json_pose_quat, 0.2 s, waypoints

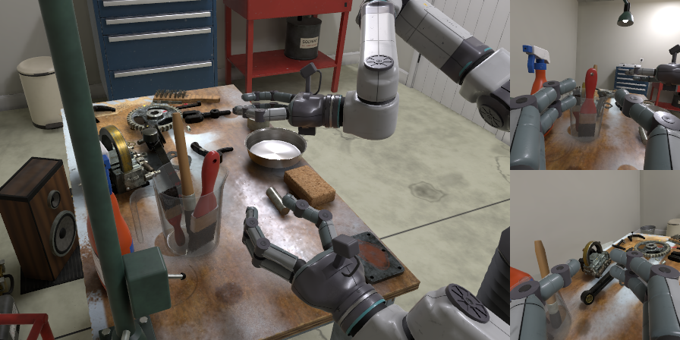R 678 -414 210, 77 -63 -11, -63 -75 -17, 36, tips 0 -27 145, 12 26 146, -12 26 147. L 756 -128 197, 24 -95 21, -97 -24 2, 46, tips 0 33 146, 12 -31 147, -12 -31 147. Camera 968 273 572, -34 -75 -56, -92 39 3
{"right": {"position": [0.678, -0.414, 0.210], "rotation": [0.167, 0.677, -0.309, 0.647], "gripper": 0.036, "thumb": [0.000, -0.027, 0.145], "index": [0.012, 0.026, 0.146], "middle": [-0.012, 0.026, 0.147]}, "left": {"position": [0.756, -0.128, 0.197], "rotation": [0.487, 0.499, -0.379, 0.608], "gripper": 0.046, "thumb": [0.000, 0.033, 0.146], "index": [0.012, -0.031, 0.147], "middle": [-0.012, -0.031, 0.147]}}

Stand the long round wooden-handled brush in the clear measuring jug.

{"done": true}
